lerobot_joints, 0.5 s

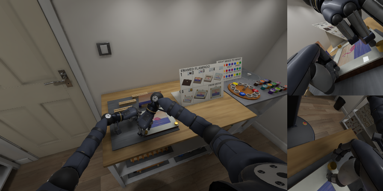R joints 39 31 -44 87 84 -95 -82, 453 -135 47, 0 0 -100, -52 85 0, 36, tips 15 21 124, 24 72 125, 6 72 125, -10 40 66, -21 39 60. L joints 37 2 -40 56 97 -48 -82, 572 -128 38, 13 -59 -79, -16 78 -61, 0, tips 21 -44 80, 17 -50 125, 6 -43 75, -10 -40 66, -22 -39 60. Torso joints 727. Base. Camera 126 -22 646, 72 -21 -66, -28 -96 0
{"right_j1.pos": 38.7, "right_j2.pos": 30.8, "right_j3.pos": -43.8, "right_j4.pos": 87.1, "right_j5.pos": 84.1, "right_j6.pos": -94.6, "right_j7.pos": -82.1, "right_grip.pos": 37, "right_thumb_x.pos": 14.8, "right_thumb_y.pos": 21.2, "right_thumb_z.pos": 124.4, "right_index_x.pos": 23.6, "right_index_y.pos": 72.0, "right_index_z.pos": 125.2, "right_middle_x.pos": 6.2, "right_middle_y.pos": 72.2, "right_middle_z.pos": 125.3, "right_ring_x.pos": -9.7, "right_ring_y.pos": 40.0, "right_ring_z.pos": 66.0, "right_little_x.pos": -20.8, "right_little_y.pos": 38.6, "right_little_z.pos": 59.7, "left_j1.pos": 36.8, "left_j2.pos": 1.8, "left_j3.pos": -39.9, "left_j4.pos": 55.6, "left_j5.pos": 97.1, "left_j6.pos": -47.7, "left_j7.pos": -82.2, "left_grip.pos": 0, "left_thumb_x.pos": 21.4, "left_thumb_y.pos": -43.8, "left_thumb_z.pos": 80.3, "left_index_x.pos": 16.8, "left_index_y.pos": -49.8, "left_index_z.pos": 124.9, "left_middle_x.pos": 5.8, "left_middle_y.pos": -43.4, "left_middle_z.pos": 74.5, "left_ring_x.pos": -10.3, "left_ring_y.pos": -39.9, "left_ring_z.pos": 66.5, "left_little_x.pos": -22.0, "left_little_y.pos": -38.9, "left_little_z.pos": 59.9, "t1.pos": 727.2, "forward.pos": 0.0, "left.pos": 0.0, "turn_left.pos": 0.0}

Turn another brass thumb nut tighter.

{"right_j1.pos": 39.0, "right_j2.pos": 30.5, "right_j3.pos": -43.9, "right_j4.pos": 85.9, "right_j5.pos": 84.1, "right_j6.pos": -94.6, "right_j7.pos": -82.9, "right_grip.pos": 21, "right_thumb_x.pos": 14.9, "right_thumb_y.pos": 28.7, "right_thumb_z.pos": 124.4, "right_index_x.pos": 23.6, "right_index_y.pos": 64.6, "right_index_z.pos": 125.2, "right_middle_x.pos": 6.2, "right_middle_y.pos": 62.8, "right_middle_z.pos": 125.3, "right_ring_x.pos": -9.7, "right_ring_y.pos": 40.0, "right_ring_z.pos": 66.2, "right_little_x.pos": -20.6, "right_little_y.pos": 38.6, "right_little_z.pos": 59.7, "left_j1.pos": 37.0, "left_j2.pos": 0.9, "left_j3.pos": -40.0, "left_j4.pos": 52.6, "left_j5.pos": 97.0, "left_j6.pos": -47.8, "left_j7.pos": -83.9, "left_grip.pos": 0, "left_thumb_x.pos": 21.3, "left_thumb_y.pos": -43.9, "left_thumb_z.pos": 80.3, "left_index_x.pos": 17.8, "left_index_y.pos": -38.8, "left_index_z.pos": 120.9, "left_middle_x.pos": 5.8, "left_middle_y.pos": -43.4, "left_middle_z.pos": 74.5, "left_ring_x.pos": -10.4, "left_ring_y.pos": -40.2, "left_ring_z.pos": 66.7, "left_little_x.pos": -22.3, "left_little_y.pos": -39.1, "left_little_z.pos": 60.5, "t1.pos": 726.4, "forward.pos": 0.0, "left.pos": 0.0, "turn_left.pos": 0.0}
